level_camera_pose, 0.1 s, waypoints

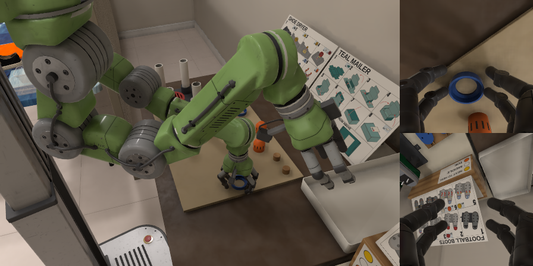R 226 422 391, 56 82 -11, 18 0 98, 60, tips 18 -38 147, 18 38 147, -18 38 147, -18 -38 147. L 81 807 674, 2 100 8, -94 -1 35, 54, tips 18 34 146, 18 -35 146, -18 -35 146, -18 35 146. Base. Camera 839, -4 65 76, 100 6 0
R556605348556582489518500598060t500500500i500500500m500500500r500500500 L520702419502600508406499535054t500500500i500500500m500500500r500500500 B500500500

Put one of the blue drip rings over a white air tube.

R556605348556583490517500599060t500501500 L520703419503600509406500535055t500501500i500502500m500502500r500498500
